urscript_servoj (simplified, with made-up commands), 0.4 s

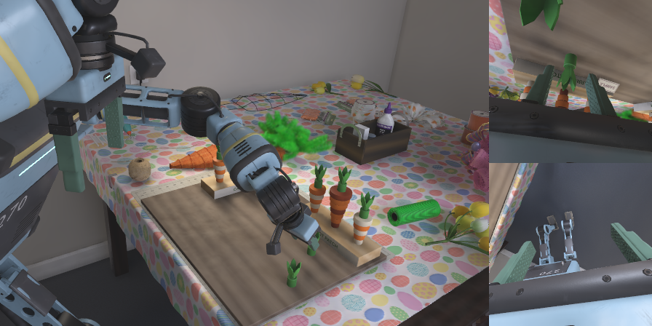R joints 158 43 -81 104 -51 115 -109, 377 -210 455, 0 0 -100, 0 -100 0, 110. L joints 119 12 -110 64 64 -83 -69, 684 178 76, 36 46 -81, -78 62 0, 47. Torso joints 376. Base. Camera 610 -663 704, -9 88 -46, 99 12 5
right: servoj([2.7634, 0.7568, -1.4208, 1.8074, -0.8825, 2.0060, -1.8940])
right: rq_move(0)
left: servoj([2.0781, 0.2057, -1.9211, 1.1184, 1.1172, -1.4404, -1.2129])
left: rq_move(146)
set_torso([0.376])
set_base([0.000, 0.000, 0.0000])

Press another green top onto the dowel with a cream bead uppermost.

left: servoj([2.0081, 0.1914, -1.9301, 0.9962, 1.0858, -1.3585, -1.2679])
set_base([0.000, 0.000, 0.0001])
